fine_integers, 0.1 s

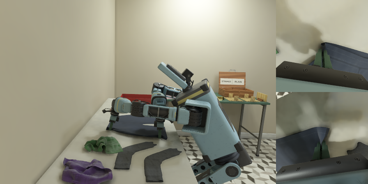R 305 78 14, 1 -4 -100, -23 97 -4, 3. L 702 83 16, 25 6 -97, 35 -94 3, 5. Base. Camera 19 1419 597, 32 -93 -19, -94 -33 3
30455,7788,1373,-3606,31135,-585,349,70225,8259,1613,-30539,-5543,-4014,490,0,0,0

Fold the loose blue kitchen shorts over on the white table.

30727,7159,1573,-3549,31241,-725,0,70349,7885,1168,-30484,-5487,-3722,0,-3,14,2
